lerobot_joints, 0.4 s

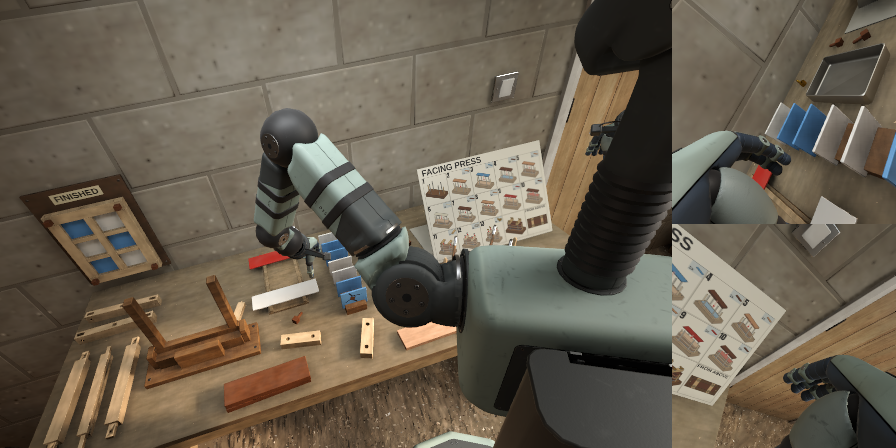R joints 146 28 39 96 47 -12 -25, 578 -207 327, 1 0 -100, 100 0 1, 81, tips 13 -10 103, 18 89 104, 3 90 105, -11 90 102. L joints 153 37 -59 122 -40 7 -56, 340 487 130, 2 -1 -100, -99 -10 -2, 65, tips 13 -1 105, 20 -78 105, 6 -78 105, -8 -34 55. Torso joints 749. Base. Camera -283 197 779, 75 25 -61, 23 -97 -12
{"right_j1.pos": 145.6, "right_j2.pos": 28.2, "right_j3.pos": 39.3, "right_j4.pos": 96.2, "right_j5.pos": 47.0, "right_j6.pos": -11.7, "right_j7.pos": -24.8, "right_grip.pos": 100, "right_thumb_x.pos": 12.5, "right_thumb_y.pos": -10.3, "right_thumb_z.pos": 103.3, "right_index_x.pos": 17.8, "right_index_y.pos": 89.0, "right_index_z.pos": 104.3, "right_middle_x.pos": 3.3, "right_middle_y.pos": 89.6, "right_middle_z.pos": 105.3, "right_ring_x.pos": -10.6, "right_ring_y.pos": 89.9, "right_ring_z.pos": 102.2, "left_j1.pos": 152.6, "left_j2.pos": 36.8, "left_j3.pos": -59.3, "left_j4.pos": 121.7, "left_j5.pos": -39.7, "left_j6.pos": 6.9, "left_j7.pos": -55.9, "left_grip.pos": 80, "left_thumb_x.pos": 12.8, "left_thumb_y.pos": -0.6, "left_thumb_z.pos": 104.5, "left_index_x.pos": 20.1, "left_index_y.pos": -77.6, "left_index_z.pos": 105.2, "left_middle_x.pos": 5.7, "left_middle_y.pos": -77.9, "left_middle_z.pos": 105.4, "left_ring_x.pos": -8.5, "left_ring_y.pos": -34.0, "left_ring_z.pos": 55.4, "t1.pos": 748.8, "forward.pos": 0.0, "left.pos": 0.0, "turn_left.pos": 0.0}

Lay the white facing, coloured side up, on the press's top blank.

{"right_j1.pos": 145.6, "right_j2.pos": 28.2, "right_j3.pos": 39.3, "right_j4.pos": 96.1, "right_j5.pos": 47.0, "right_j6.pos": -11.7, "right_j7.pos": -24.9, "right_grip.pos": 100, "right_thumb_x.pos": 12.5, "right_thumb_y.pos": -10.3, "right_thumb_z.pos": 103.3, "right_index_x.pos": 17.8, "right_index_y.pos": 89.0, "right_index_z.pos": 104.3, "right_middle_x.pos": 3.3, "right_middle_y.pos": 89.6, "right_middle_z.pos": 105.3, "right_ring_x.pos": -10.6, "right_ring_y.pos": 89.9, "right_ring_z.pos": 102.2, "left_j1.pos": 149.4, "left_j2.pos": 45.5, "left_j3.pos": -60.3, "left_j4.pos": 110.8, "left_j5.pos": -33.3, "left_j6.pos": 12.5, "left_j7.pos": -39.4, "left_grip.pos": 81, "left_thumb_x.pos": 13.0, "left_thumb_y.pos": -0.7, "left_thumb_z.pos": 104.5, "left_index_x.pos": 20.1, "left_index_y.pos": -78.2, "left_index_z.pos": 105.0, "left_middle_x.pos": 5.7, "left_middle_y.pos": -78.1, "left_middle_z.pos": 105.4, "left_ring_x.pos": -8.5, "left_ring_y.pos": -34.0, "left_ring_z.pos": 55.5, "t1.pos": 748.7, "forward.pos": 0.0, "left.pos": 0.0, "turn_left.pos": 0.0}
